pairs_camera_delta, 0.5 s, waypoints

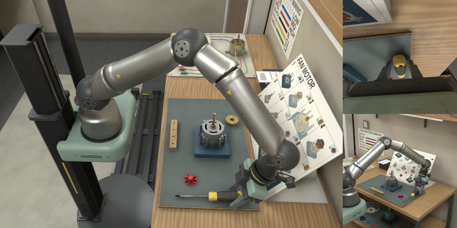R 187 245 849, -41 64 65, -6 69 -72, 48. Base. Camera 802, -2 -72 -69

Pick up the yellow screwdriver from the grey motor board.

position x=-1 y=+3 z=+3 grip=-6 | base forward=+0 left=+0 turn_left=+0.0
